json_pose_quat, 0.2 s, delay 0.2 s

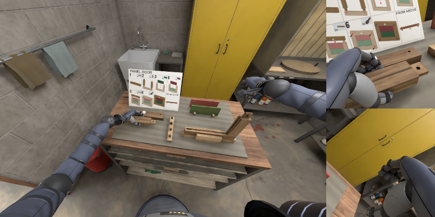R 591 -518 297, 33 -35 -88, 92 -8 38, 68, tips 15 5 124, 21 88 125, 4 88 125, -13 89 122, -27 89 109. L 615 109 70, 3 -57 -82, -94 26 -21, 42, tips 16 -17 124, 20 -77 125, 4 -72 125, -13 -74 122, -27 -87 110. Base. Head -5 46. Camera 131 -7 677, 69 -6 -72, -9 -100 0
{"right": {"position": [0.591, -0.518, 0.297], "rotation": [0.246, 0.735, 0.632, 0.011], "gripper": 0.068, "thumb": [0.015, 0.005, 0.124], "index": [0.021, 0.088, 0.125], "middle": [0.004, 0.088, 0.125], "ring": [-0.013, 0.089, 0.122], "little": [-0.027, 0.089, 0.109]}, "left": {"position": [0.615, 0.109, 0.070], "rotation": [0.161, 0.555, -0.777, 0.250], "gripper": 0.042, "thumb": [0.016, -0.017, 0.124], "index": [0.020, -0.077, 0.125], "middle": [0.004, -0.072, 0.125], "ring": [-0.013, -0.074, 0.122], "little": [-0.027, -0.087, 0.110]}, "base": [0.000, 0.000, 0.000], "head": [-0.086, 0.802]}

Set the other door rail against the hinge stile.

{"right": {"position": [0.590, -0.518, 0.297], "gripper": 0.069, "middle": [0.004, 0.089, 0.125], "little": [-0.028, 0.091, 0.109]}, "left": {"position": [0.596, 0.074, 0.132], "rotation": [0.083, 0.484, -0.836, 0.243], "gripper": 0.028, "thumb": [0.019, -0.058, 0.110], "index": [0.020, -0.052, 0.119], "middle": [0.004, -0.062, 0.122], "ring": [-0.012, -0.067, 0.120], "little": [-0.027, -0.088, 0.110]}, "head": [-0.085, 0.803]}
